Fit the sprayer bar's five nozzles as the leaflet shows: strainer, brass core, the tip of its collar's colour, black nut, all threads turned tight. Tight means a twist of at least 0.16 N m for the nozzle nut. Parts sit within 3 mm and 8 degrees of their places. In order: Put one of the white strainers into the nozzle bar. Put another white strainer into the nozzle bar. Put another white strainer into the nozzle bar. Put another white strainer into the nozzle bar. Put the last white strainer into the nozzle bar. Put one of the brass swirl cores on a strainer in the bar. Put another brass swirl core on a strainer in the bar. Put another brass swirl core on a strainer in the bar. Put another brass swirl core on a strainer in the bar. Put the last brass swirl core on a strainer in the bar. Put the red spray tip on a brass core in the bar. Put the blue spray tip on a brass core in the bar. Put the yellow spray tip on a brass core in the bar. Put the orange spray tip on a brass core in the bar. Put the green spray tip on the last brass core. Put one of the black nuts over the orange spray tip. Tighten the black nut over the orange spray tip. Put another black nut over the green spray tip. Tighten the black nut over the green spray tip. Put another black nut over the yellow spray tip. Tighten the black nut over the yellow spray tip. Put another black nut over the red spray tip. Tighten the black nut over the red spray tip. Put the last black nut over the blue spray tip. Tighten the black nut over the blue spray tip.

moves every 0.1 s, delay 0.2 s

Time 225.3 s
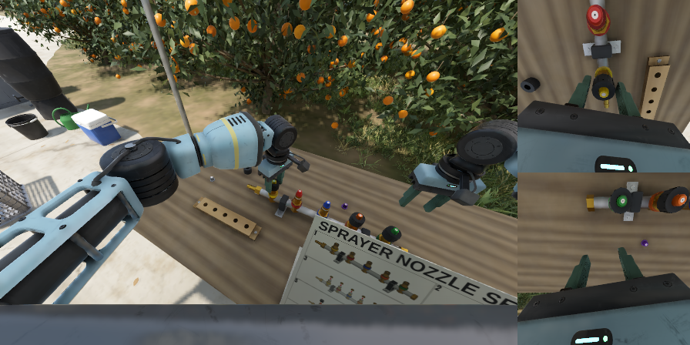C546 R607609318500600501404500528051e642554248 L511622346500600500428500431044e448561304

hold
L500500500500512500500
L500500500500533500500
L500500500500549500500
L500500500500554500500e500497500
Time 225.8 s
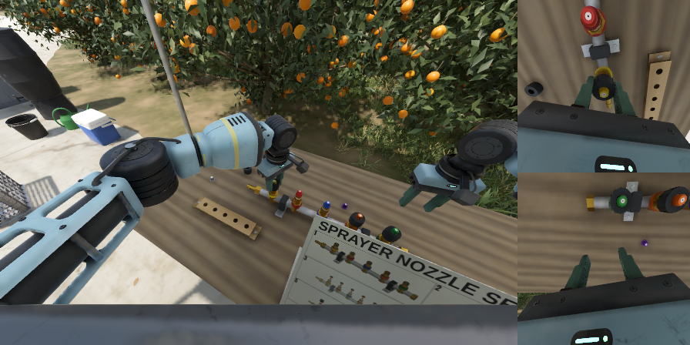C546 R607609318500600501404500528051e642554248 L511622346500600499419499441034e448561304

L500500500500555500500
L500500500500555500500
L501500500500554500500
L501500500500554499500e500497500
L501500500500555499500
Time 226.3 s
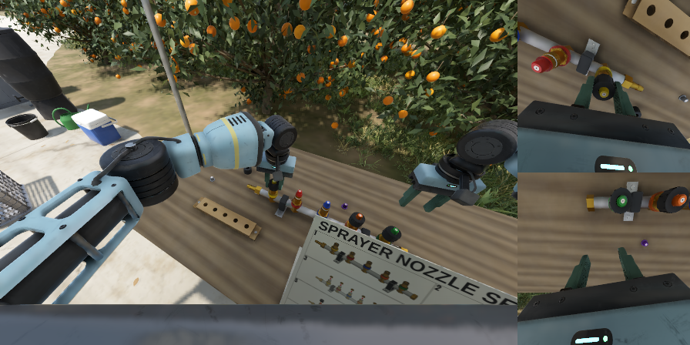C546 R607609318500600501404500528051e642554248 L511622346499600499406500535034e448561304

L501500500500555500500
L501500500500555500500
L501500500500555499500e499497501
L501500500500555500500
L501500500500555500500
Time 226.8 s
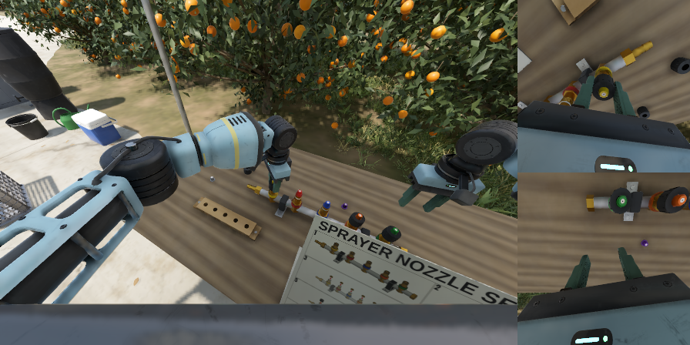C546 R607610318500600501404500528051e642554249 L511622347499600500470500595034e448561304

L501500500500555499500
L501500499500555500500e500498500
L501500499500554500500
L501500499500554500500
L501500499500555500500
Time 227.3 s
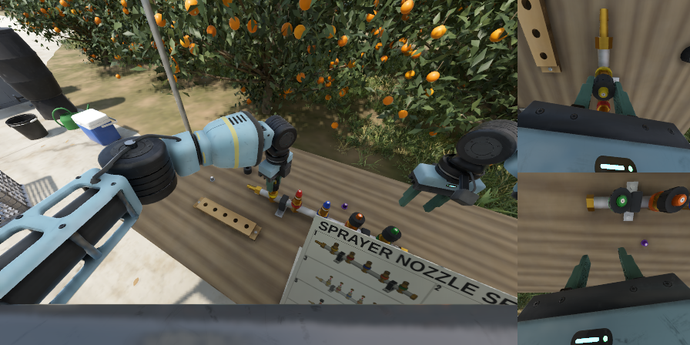C546 R607610318500600501404500528051e642554248 L511622347500600500573500569034e448560304

L501500499500555500500e500498501
L501500499500555500500
L501500499500555500500
L500500499500550500500
L500500499500541500500e500497500
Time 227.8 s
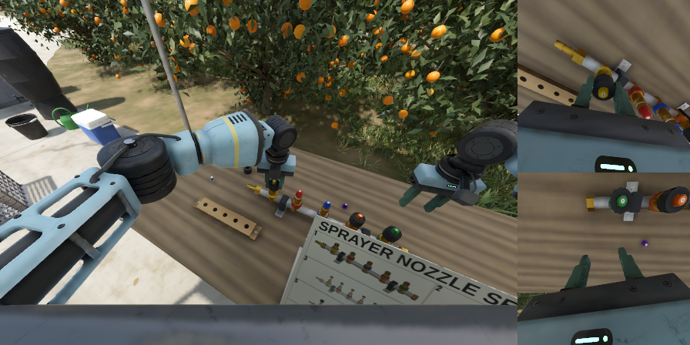C546 R607609318500600501404500528051e642554248 L511622347500600500597500475034e448559304

L500500499500528500500
L500500499500513500500
hold
hold
L500500499500500500511
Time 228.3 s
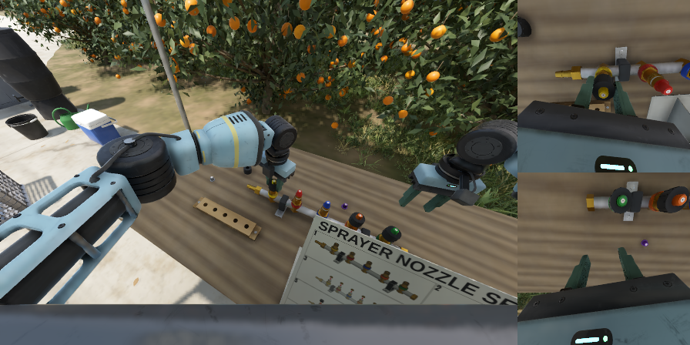C546 R607610318500600501404500528051e642554248 L511622347500600500571500430034e448559304

hold
hold
hold
L500500501500496500500
L500500500500477500500
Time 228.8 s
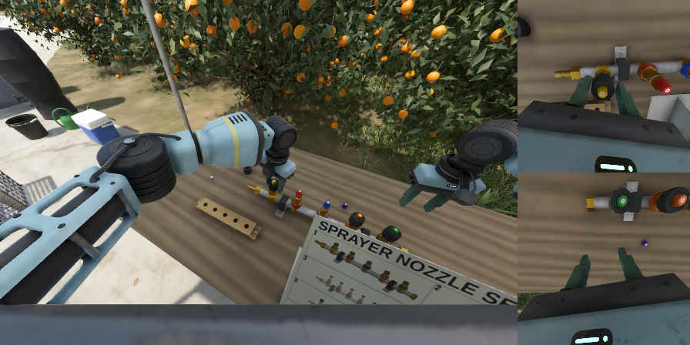C546 R607610318500600501404500528051e642554249 L511622347500600500571500429045e448559304

L500500500500457500500
L499500500500447500500e500500500
L499500500500446500500
L500499500500446500500
L500501500499445500500e501500500
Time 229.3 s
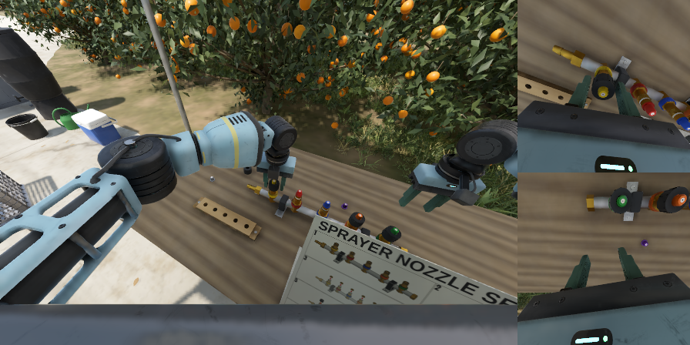C546 R607610318500600501404499528051e642554249 L511622347500600500599500484045e448560304

L500500500500445500500
L500499500500445500500
L500500500500446500500
L500500501500445500500e501499500
L500500500500445500500
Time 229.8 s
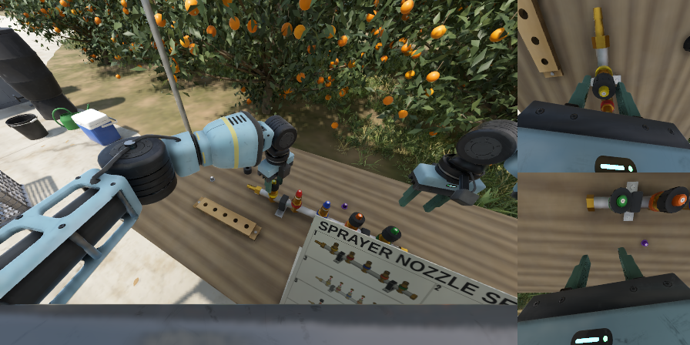C546 R607610318500600501404500528051e642554249 L511622347500600500566500575045e447560304

L500500500500445500500
L500501500500446500500e500501500
L500500500500446500500
L500499500500446500500
L500500500500445500500e500500500
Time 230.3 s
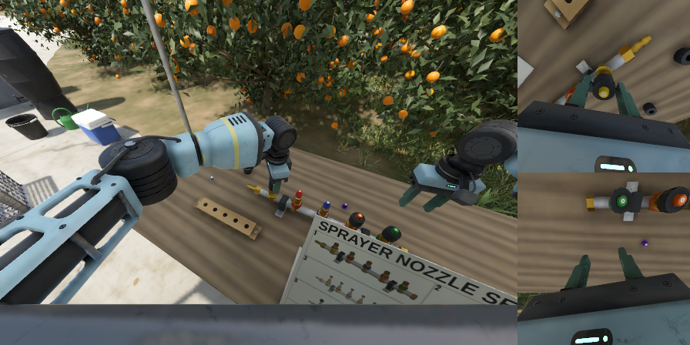C546 R607610318500600501404500528051e642554248 L511622347500600500472500596045e448560304

L500500500499445500500
L500500500500445499500
L500500500500445500500e499500500
L500501500500445500500
L501500500500446500500
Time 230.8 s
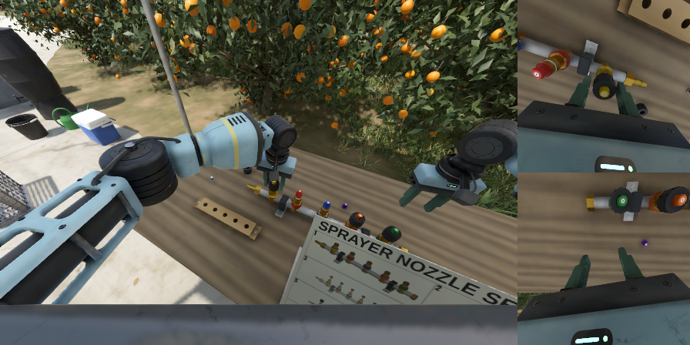C546 R607609318500600501404500528051e642554248 L511622347500600500404500527045e447561304

L500500499500447500500e500501499
L500500500500454500500
L500500500500465500500
L500501500500480500500
hold
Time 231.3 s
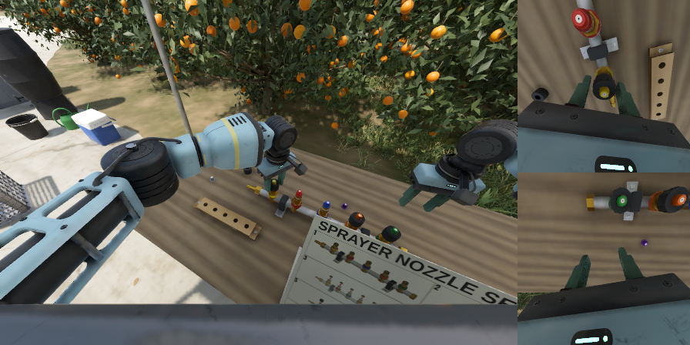C546 R607610318500600501404499528051e642554249 L511622347500600500420500439045e448561304

hold
hold
L500500500500500500479
hold
hold
hold
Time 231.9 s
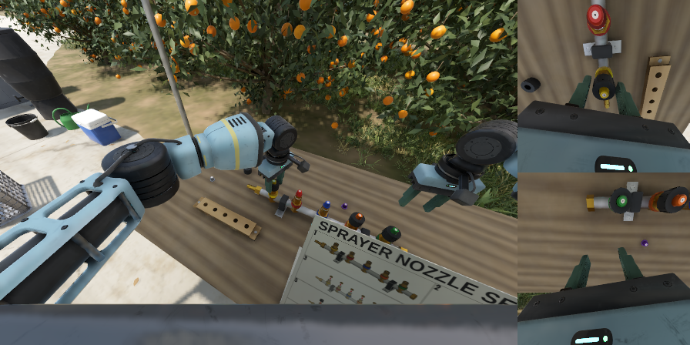C546 R607610318500600501404500528051e642554249 L511622347500600500428500431044e448562304

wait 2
L500500500500512500500
L500500500500534500500
L500500500500549500500e499496501
L500500500500554500500
L500500500500555500500
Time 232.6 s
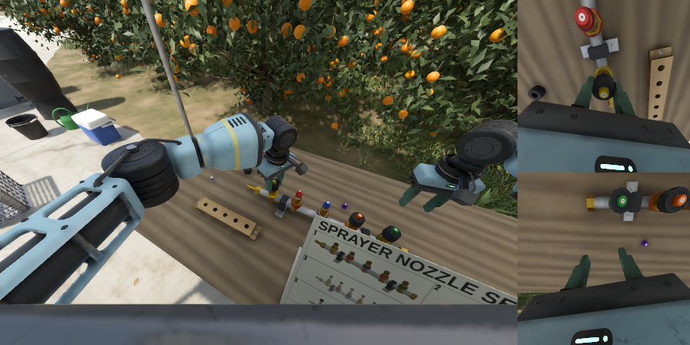C546 R607610318500600501404500528051e642554249 L511622347499600500414500448034e448562304

L500500500500555500500
L501500500500555500500e501497500
L501500500500555500500
L501500500500555500500
L501500500500554500500
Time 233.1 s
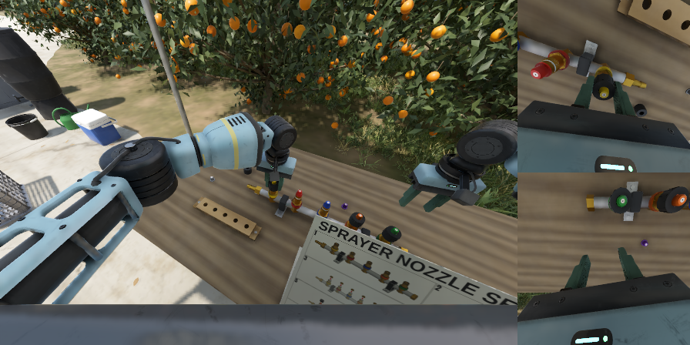C546 R607609318500600501404500528051e642554248 L511622347500600500411500545034e447561304

L501500500500554500500e501497500
L501500500500555500500
L501500500500555500500
L501500500500555500500
L501500500500555500500e500497500
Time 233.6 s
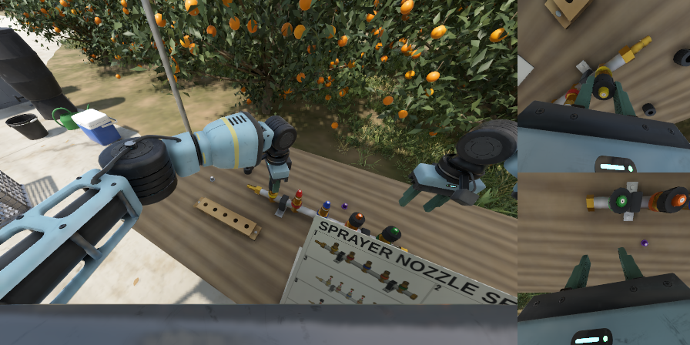C546 R607610318500600501404500528051e642554249 L511622347500600500490500599034e448560304

L501500499500555500500
L501500499500555500500
L501500499500555500500
L501500499500555500500e500498500
L501500499500555500500
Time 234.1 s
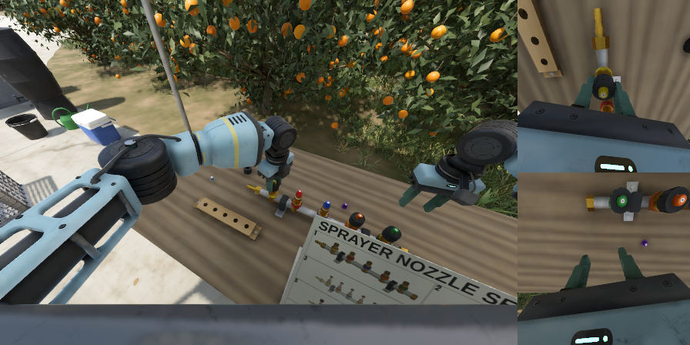C546 R607610318500600501404500528051e642554248 L511622347500600500573500569034e448560304

L501500499500554500500
L501500499500554500500
L500500499500550500500e500498500
L500500499500542500500
L500500499500528500500
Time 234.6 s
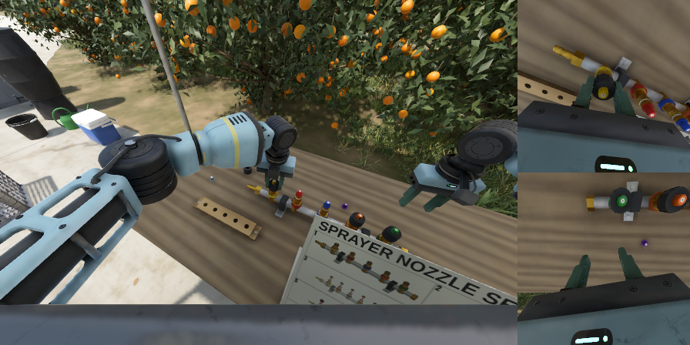C546 R607609318500600501404500528051e642554248 L511622347500600500594500466034e448560304

L500500499500513500500
hold
hold
L500500499500500500511
hold
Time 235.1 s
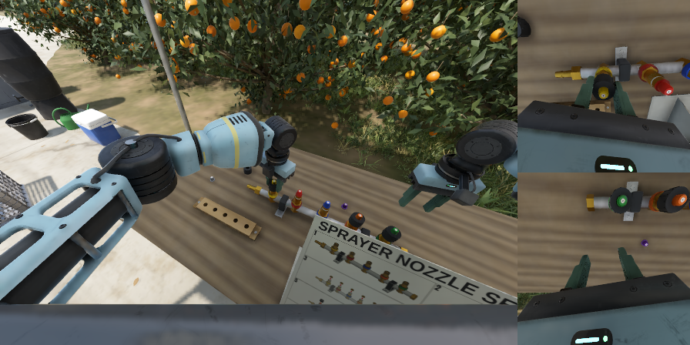C546 R607610318500600501404500528051e642554248 L511623347500600500571500429034e448560304

hold
hold
L500500501500496500500
L500500500500477500500
L500500500500457500500e500499500
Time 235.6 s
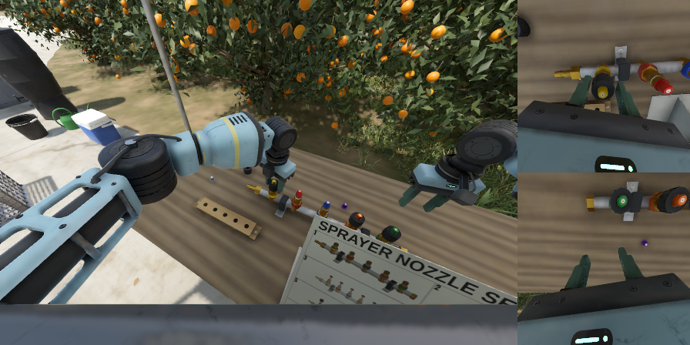C546 R607610318500600501404500528051e642554249 L511623347500600500571500429045e448560304

L500500500500447500500
L500499500500446500500
L500500500500446500500e500500500
L500500501500445500500
L500500500500445500500
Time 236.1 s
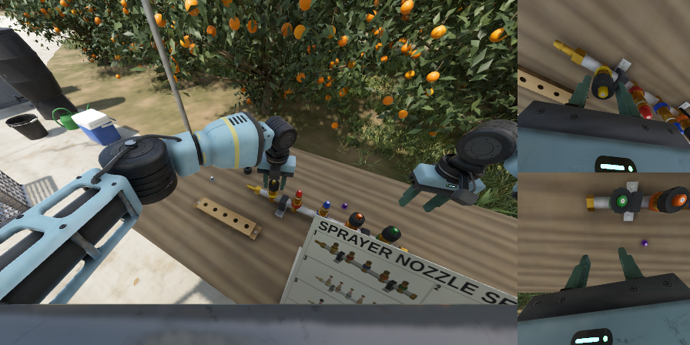C546 R607610318500600501404500528051e642554249 L511623347500600500600500494045e448560304

L500500499500445500500e500500500
L500500500500446500500
L500500501500446500500
L500501500499445500500e500500501
L500500500500445500500
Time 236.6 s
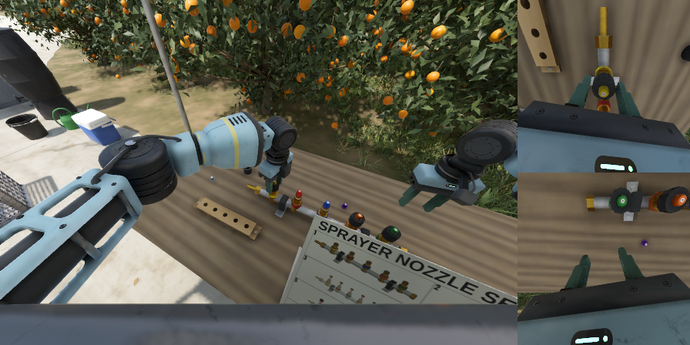C546 R607610318500600501404499528051e642554249 L511623347500600500558500581045e448560304

L500500500500445500500
L500499500500445500500
L500500500500446500500e500499499
L500500500500446500500
L500500500500445500500
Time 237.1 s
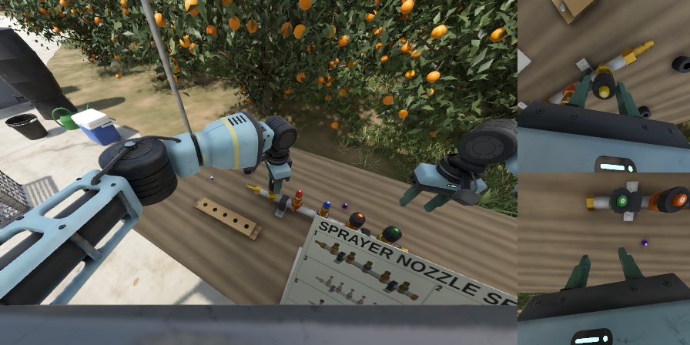C546 R607609318500600501404499528051e642554248 L511622346500600500462500592045e448561304

L500501499499445500500e500501500
L500500500500446500500
L500499500500446500500
L500500500500445500500
L500500500500446500500e500500500
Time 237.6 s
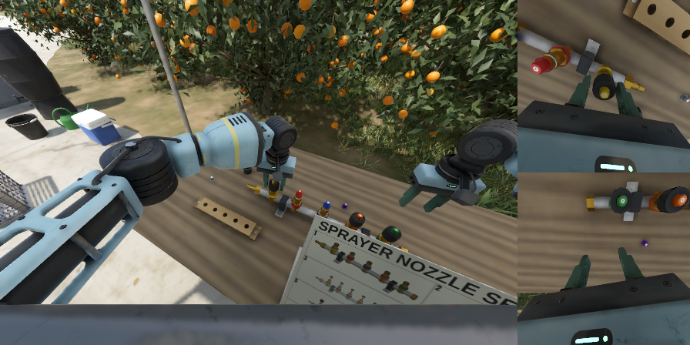C546 R607610318500600501404500528051e642554248 L511622346500600499404500527045e448561304

L500500500500454500500
L500500500500465500500
L500501500500480500500
hold
hold
